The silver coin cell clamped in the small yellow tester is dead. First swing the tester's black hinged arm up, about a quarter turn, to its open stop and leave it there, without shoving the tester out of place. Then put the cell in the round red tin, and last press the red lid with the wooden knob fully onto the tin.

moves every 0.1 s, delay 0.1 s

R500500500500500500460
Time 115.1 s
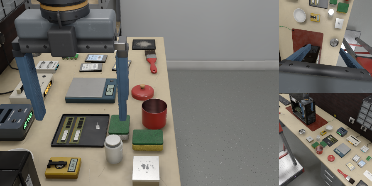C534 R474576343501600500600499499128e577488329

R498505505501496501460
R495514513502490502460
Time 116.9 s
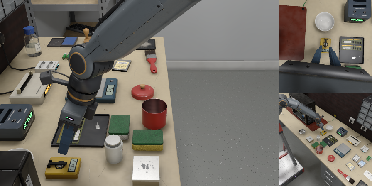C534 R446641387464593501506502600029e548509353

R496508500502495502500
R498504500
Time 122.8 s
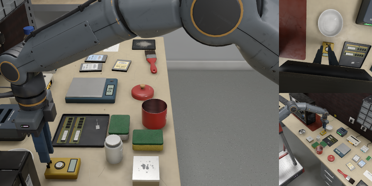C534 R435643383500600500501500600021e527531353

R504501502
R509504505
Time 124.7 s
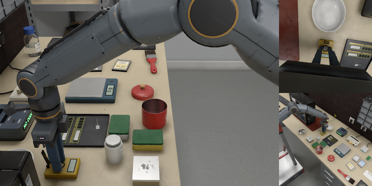C534 R441655387500600500501500600026e528532356

hold
hold
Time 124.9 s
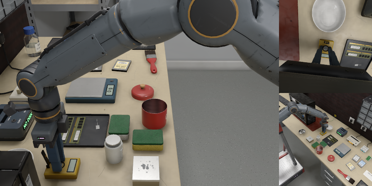C534 R441655387500600500501500600020e528532356

R500501500500500500494
hold
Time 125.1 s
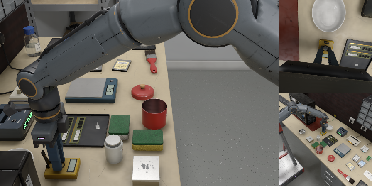C534 R441655387500600500501500600019e528532356

R500501500500500500494
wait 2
R502489501
R505475503
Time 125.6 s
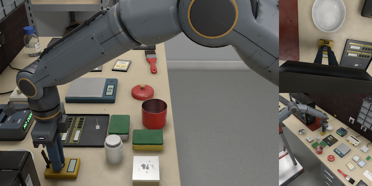C534 R441655387500600500501500600019e528532356

R510461508
R516456513
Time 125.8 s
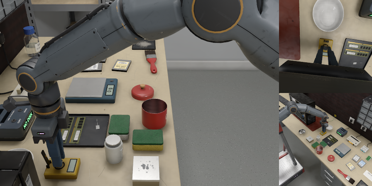C534 R441650387499600500501500600019e530529355

R526462520
R535475527
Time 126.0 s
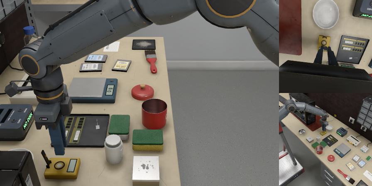C534 R445640390499600500501500600019e534523356

R541488532
R543496533
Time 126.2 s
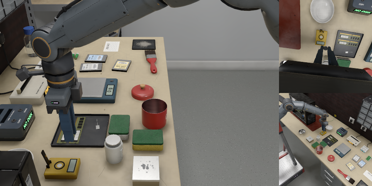C534 R452634396499600500501500600019e540518358

R544500534
R544500534501500499500
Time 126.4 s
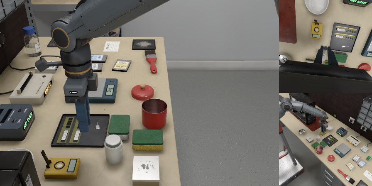C534 R461633404499600499501501600019e545514361

R543500534
R543501533
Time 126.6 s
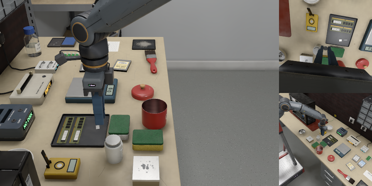C534 R471633412499600500501500600019e550511363

R544501534
R544501533
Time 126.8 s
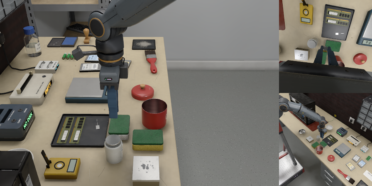C534 R480634419499600500501500600019e555509366

R543500533
R542501533
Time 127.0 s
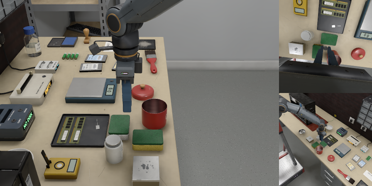C534 R490634427499600500501500600019e559508369

R536504527
R528506522
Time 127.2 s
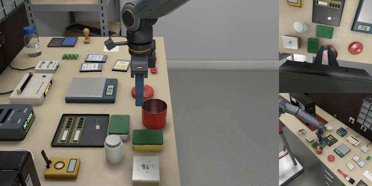C534 R499634434499600500501500600019e564507372

R519506515
R512505509
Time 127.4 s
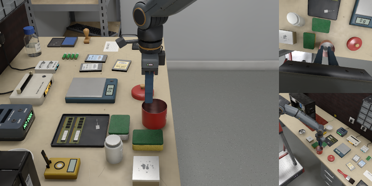C534 R505635439499600500501500600019e566507375

R506502504
hold
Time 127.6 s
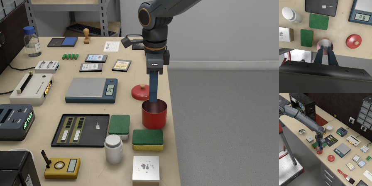C534 R508637442500600500501500600019e567507376

R500500500
hold
